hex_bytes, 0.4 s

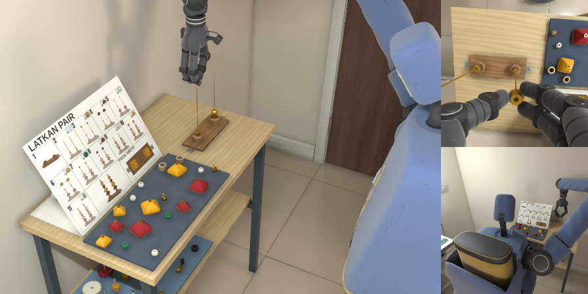R -69 926 1602, 0 100 -1, -46 -1 -89, 12, tips 0 -18 177, 15 16 178, -15 15 178. Base. Camera 1945, 0 60 80, 100 -1 0

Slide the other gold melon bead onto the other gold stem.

7FF7FA8BF800800800FFF800800800800800800800800800800800800
